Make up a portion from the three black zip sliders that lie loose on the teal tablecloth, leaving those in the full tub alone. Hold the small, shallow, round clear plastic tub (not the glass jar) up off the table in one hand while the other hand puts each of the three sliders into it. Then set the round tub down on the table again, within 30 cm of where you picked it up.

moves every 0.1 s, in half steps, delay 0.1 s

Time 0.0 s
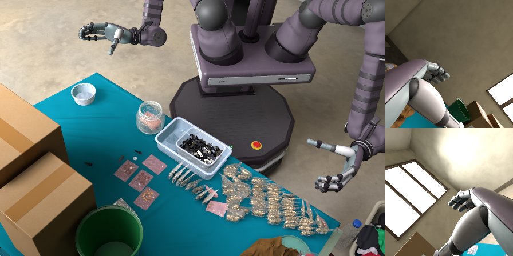C549 R437728539447493415418479553114t515476637i521609641m504609641r487610636l472611618e496671625 L606712408400500499500504600114t515524637i521391641m504391641r487390636l472389618e650648495

hold
R497502503503498499500
R492508506505494497500
R482518511512488496500e503474492 L502498501
R471532516520480492500e509468492
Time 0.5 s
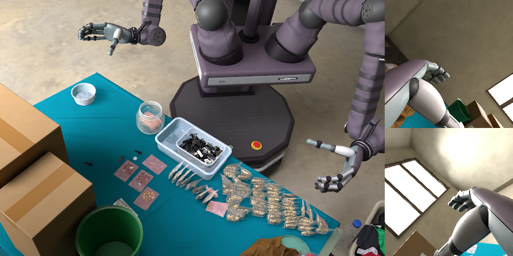C549 R436729539449495414417479551114t515476637i521609641m504609641r487610636l472611618e496670625 L606712408400500499500504600114t515524637i521391641m504391641r487390636l472389618e650648495

R463542521527474490500e505460485
R458550524530472487500e497458478
R456552525532470486500e492464478
R454554524532470486500e483470475
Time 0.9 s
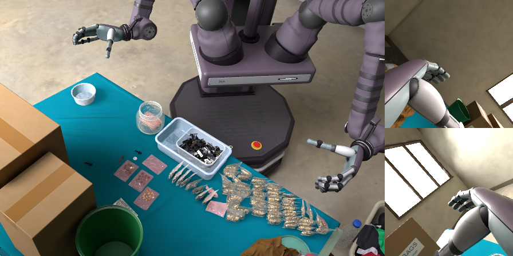C549 R431737542462510408409478535114t515476637i521609641m504609641r487610636l472611618e497664623 L606712408400500499499504600114t515524637i521391641m504391641r487390636l472389618e650648495

R454554524532468486500e470474469
R453554520534468486500e468482470 L500500500
R454554518534468486500e464488469
R456556517534470488500e460494468
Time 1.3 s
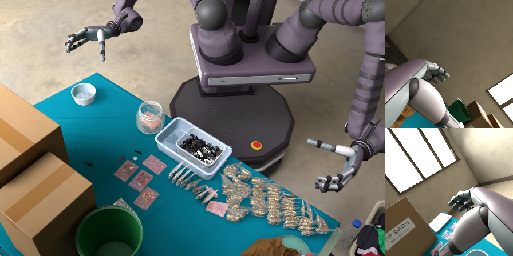C549 R424747545481530406403481513114t515476637i521609641m504610641r487610636l472611618e493660619 L606712408400500499499504600114t515524637i521391641m504391641r487390636l472389618e650647495

R456556517534470488500e456500466
R458558513534470486500e453506465
R460558512534470486500e454512468
R461562508534470486500e453518469
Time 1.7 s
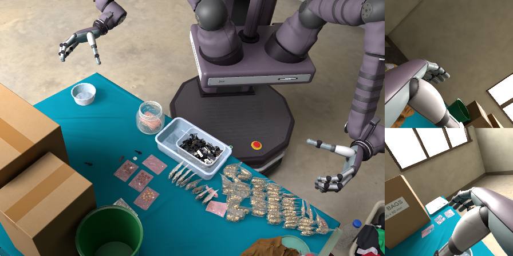C549 R418758548501548412401488492114t515476637i521609641m504609641r487610636l472611618e486661613 L606712408400500499499504600114t515524637i521391641m504391641r487390636l472389618e650648495

R466560506532470487500e451520464
R473556499529472489500e450518460
R482548496522480492500e462520470
R491540495514488496500e479522489
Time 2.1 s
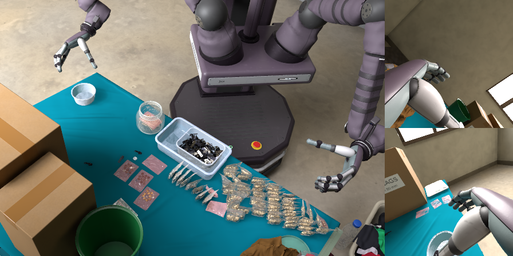C549 R413770549519561423403498474114t515476637i521609641m504610641r487610636l472611618e478664608 L606712408400500499499504600114t515524637i521391641m504391641r487390636l472389618e650648495

R497528495e491522503
hold
hold
hold
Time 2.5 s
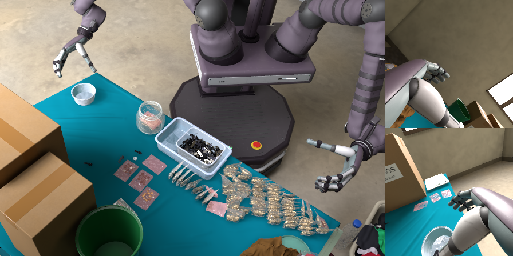C549 R412774548523564427404500471114t515476637i521609641m504610641r487610636l472611618e475668607 L606712408400500499500504600114t515524637i521391641m504391641r487390636l472389618e650647495

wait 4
R501496503
hold
hold
hold
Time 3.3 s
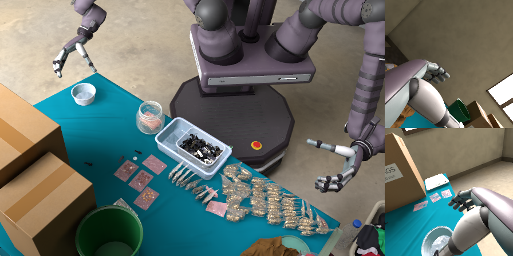C549 R412774549522564427404500471114t515476637i521609641m504610641r487610636l472611618e475667607 L606712408400500499499504600114t515524637i521391641m504391641r487390636l472389618e650647495

R506514494
R513532487
R520556477
R525572470
R524576468
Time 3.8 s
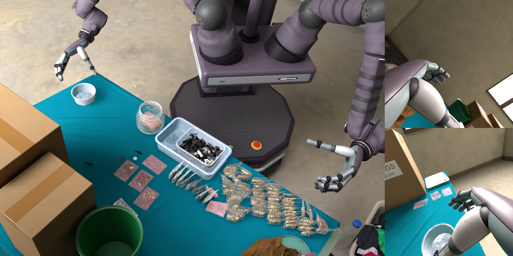C549 R414779547523564427404500471114t515476637i521609641m504610641r487610636l472611618e474671608 L606712408400500499499504600114t515524637i521391641m504391641r487390636l472389618e650647495

R520570471t500504502i500495500m500495500r500495500l500496502e490560509
R513552479e491546503
R510534484i500495500m500495500r500495500e494528500
R507518492t500505501i500495500m500495500r500495500l500496501
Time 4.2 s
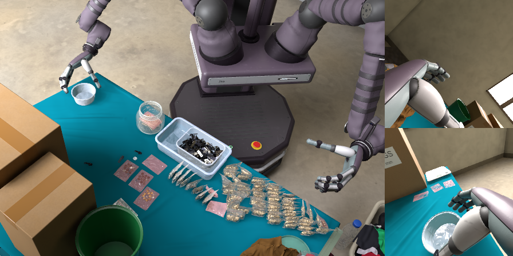C549 R417791542523564427404500470112t515479639i521605641m504606640r488606636l472608620e473681610 L606712408400500499499504600114t515524637i521391641m504391641r487390636l472389618e650648495

Rt500506502i500498500m500499500
Rt500503500i500498500m500497500
Rt500504501i500498500m500499500
R500498500t500499499i500499500m500499500
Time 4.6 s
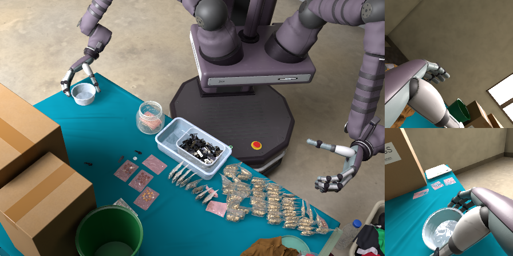C549 R418793541523564427404500471102t515485640i521601641m504601640r488601636l472604621e472683610 L606712408400500499499504600114t515524637i521391641m504391641r487390636l472389618e650648495

Rm500499500
Rt500510499i500488500m500488500r500488500l500489500
Ri500488500l500488500
Rt500502500i500499500m499500500r500495500l500495499
Rt500503501i500501500m500503500r500501500
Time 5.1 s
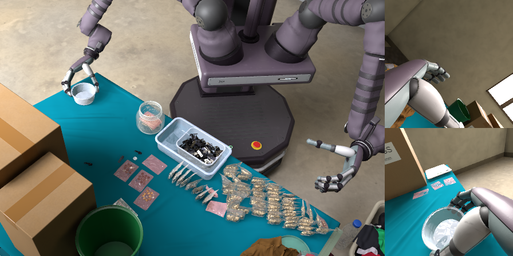C549 R418793541523564427404500471086t516492639i521593641m504592641r488592636l472594621e472684610 L606712408400500499499504600114t515524637i521391641m504391641r487390636l472389618e650648495

Rt500507502i500497500m500501500
Rt500514501i500492500m500495499r500497500l500497500
R502494501t500511501m500495500 L496502505498498499500
R503488497i500491500 L485506512492496499500
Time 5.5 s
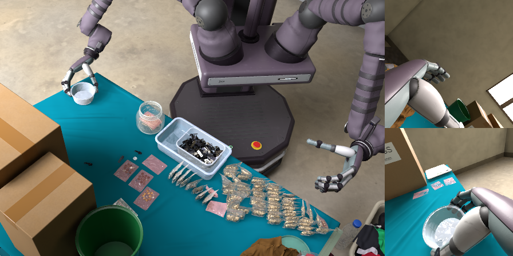C549 R418793541523564427404500471085t515494640i521595641m504594640r488592636l472594621e472683610 L606712408400500499499504600114t515524637i521391641m504391641r487390636l472389618e650648495

R508482490i500490500m500496500r500498500l500499500 L464514526484490499500
R515474475 L440524541473486497500
R524472462i499492500 L419534553466480495500
R531472445 L408540560463478492500e445506488
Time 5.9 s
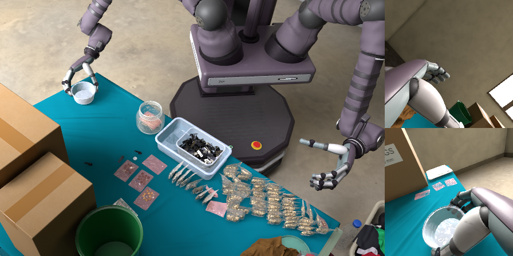C549 R419791539522564427404500471083t515495640i521593641m504593641r488589636l472591621e473682610 L601714411400501495495512599114t515524637i521391641m504391640r487390636l472389618e648647495

R537476434 L400544565461476489500
R540482431 L395546568462476487500
R543486430e506510508 L392546571465476484500
R543490430e508516513 L388548570470480483500
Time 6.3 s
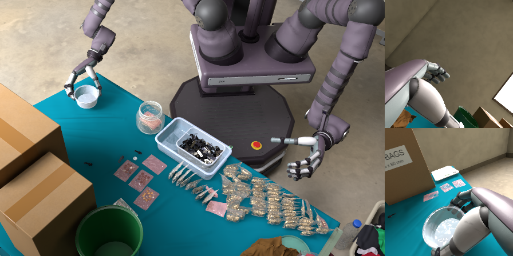C549 R424787529522564427404500471083t515495640i521593640m504593640r488588636l472591621e474679611 L585721421402504481483534593114t515524637i521391641m504391640r487390636l472389618e638648493

R541492429e508528515 L387548572477484482500
R541494429e509538518 L388548570484488480500
R541496427e513552523 L388544570489494477500
R543498428e518568527 L387544567495498477500
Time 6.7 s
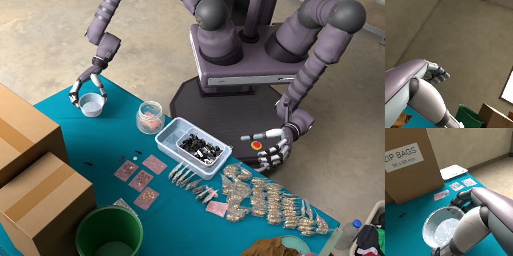C549 R431786517522564427404500471083t515495640i521593640m504593640r488588636l472591621e476683614 L566730432406511469478550584114t515524637i521391641m504391640r487390636l472389618e625652491

R543500430e523588531 L387542565502504475500
R541502429e528602529 L387544565508510471500
R541504436e526598522 L400536557511514474500
R534504450t500510501i500491500m500496500r500499500l500499500e516568510 L424528544511514479500
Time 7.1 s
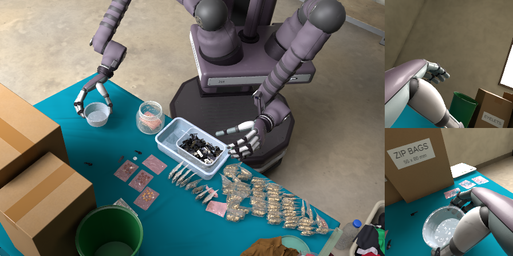C549 R438787505523564427404500471083t515495640i521593640m504593640r488588636l472591621e479697618 L547738442408524470486553584114t515524637i521391641m504391640r487390636l472389618e611653493

R520504465e503538499 L447520531510514484500
R511502472e491516490 L461516523509512486500
R511504474e484506486 L461514521509512486500
R516504472e482502485 L457514521511512487500
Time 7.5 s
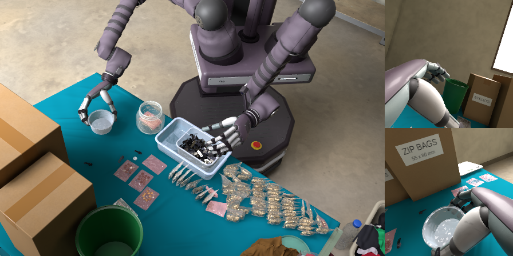C549 R443788498523564427404500471082t515495640i521593641m504592641r487588636l472591621e481706619 L535743449409536479498548588114t515524637i521391641m504391640r487390636l472389618e605651496

R524510462e474508477 L444518530515518482500
R527516452e470516471 L429524535520524477500
R526520454e469520466 L421526539523530474500
R520520465e472514470 L422526537523532474500
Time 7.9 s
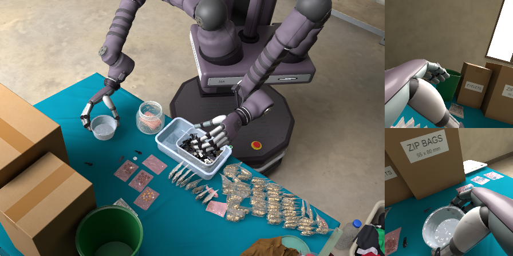C549 R446790492523564427404500470082t515495640i521593641m504592641r487588636l472591621e477707616 L526747454411546491512540591114t515524637i521391641m504391640r487390636l472389618e602649500

R513520479e481510481 L427526535523532474500
R508514490e486504485 L430526533523532476500
R503508497 L430526533525534477500
L430526531525534477500
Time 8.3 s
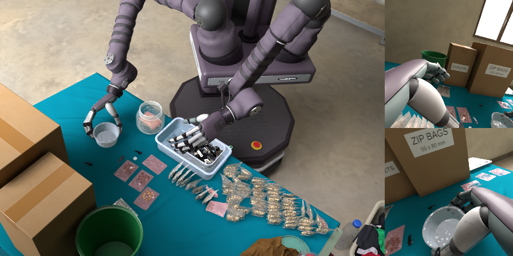C549 R449793487523564427404500471082t515495640i521593641m504592641r487588636l472591621e473709612 L513752461419557514533524591114t515524637i521391641m504391640r487390636l472389618e599648502

L435524529522534478500
L443522525519530481500
L458516519515524486500e503530478
L470510513510516491500e503524484
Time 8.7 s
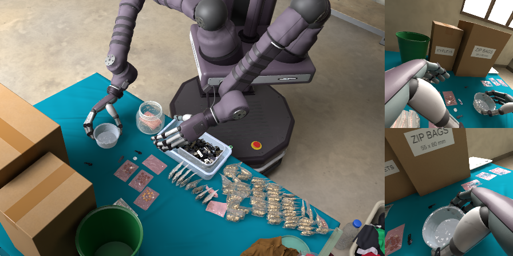C549 R449794487523564427404500471082t515495640i521593641m504592641r487588636l472591621e473709611 L503757468432563538553506585114t515524637i521391641m504391640r487390636l472389618e599652499

hold
hold
hold
hold
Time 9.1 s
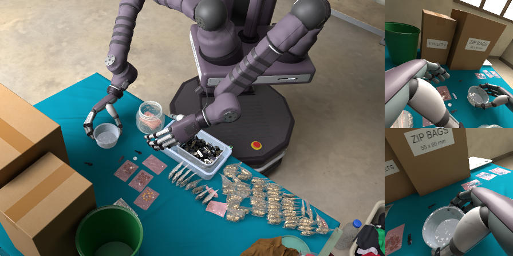C549 R449794487522564427404500471082t515495640i521593641m504592641r487588636l472591621e473709611 L499759470438564545559500581114t515524637i521391641m504391640r487390636l472389618e600655497

hold
hold
L502498501
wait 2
Rt501506500i500495500m500498500
R501498503t500501500i500499500m500499500
Rt500498500i500502500m500502500r500502500l500502500e497494497
R500498506t500497501i500504500m500504500r500504500l500504500 L499498502
R496494513t500494501i500506500m500507500r500510500l500509500e495478496 L492500504
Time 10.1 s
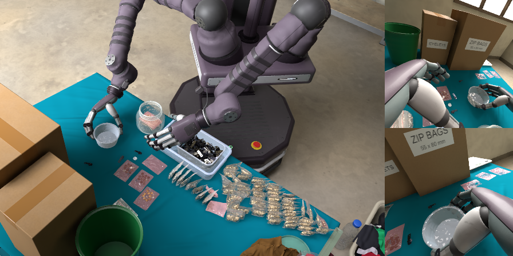C549 R449794487522564427404500471086t515493640i521595641m504594641r487589636l472592621e473709611 L499759470438564545559500581114t515524637i521391641m504391640r487390636l472389618e600655497

R492488523t500484498i500516500m500516500r500517500l500516499e501470504 L479504506
R484476541500498500500i500513500m500513500r500516500e508448515 L458508511
R477466556502494501500t500490497r500511500 L440514516
R469462559503482503500l500503498 L425516521
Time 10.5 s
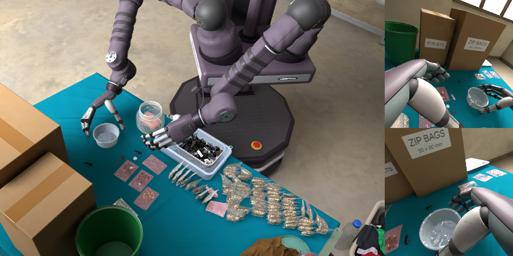C549 R447791492523564427405500470114t515478638i521610641m504609641r487607636l472609619e473704612 L495760471438564545559500581114t515524637i521391641m504391640r487390636l472389618e598656497

R468462552507472504500i500499500 L419520521
R468464546509462505500 L415522522
R467462542509460505500 L416524522
R466462539509458505500 L416526522
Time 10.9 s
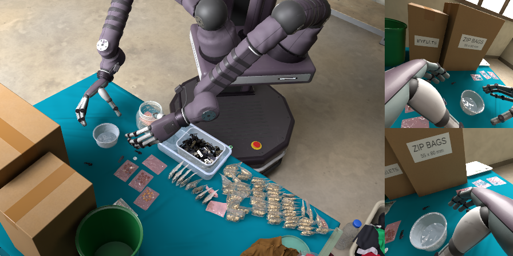C549 R442786501533568434411499455114t515476637i521609641m504609641r487610636l472607620e474691613 L481763474438564545559500581114t515524637i521391641m504391640r487390636l472389618e588662500

R466462539509458505500 L418528523e435550531
R467464535511460506500 L418532523e437556531
R470466532509464505500 L423536522e439560532
R477472524507472504500 L432538519e445560532
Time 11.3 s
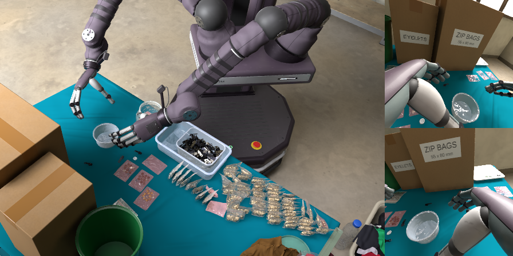C549 R437780508544572447424499435114t515476637i521609641m504609641r487610636l472607620e472681609 L467769478438564545559500580114t515524637i521391641m504391640r487390636l472389618e578670504

R484480516503480503500 L443538519
L461534514
L478526509
L491514503
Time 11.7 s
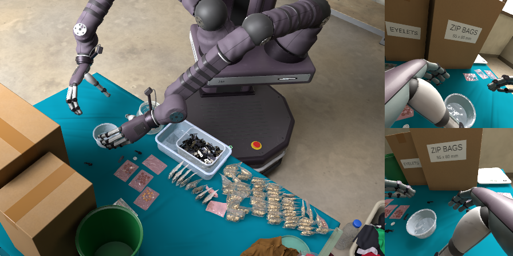C549 R434777511549574454431500427114t515476637i521609641m504609641r487610636l472607620e471678607 L457775480438564545559500581114t515524637i521391641m504391640r487390636l472389618e570680508

R500498500
hold
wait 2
Rm500499500
Ri498501500m500485500r500492500l499503499
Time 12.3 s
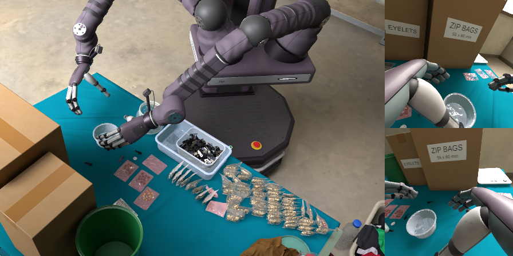C549 R434777511549574454432499427114t515476637i521609641m504609641r487610636l472607620e471678607 L457777481438564545559500581114t515524637i521391641m504391640r487390636l472389618e569682509

Ri496501500m501452486r500463496l498482506
Ri495500500m502435460r502429466l500441497
Rm502448445r504436446l505424464
Rm502476457r503465448l507450439
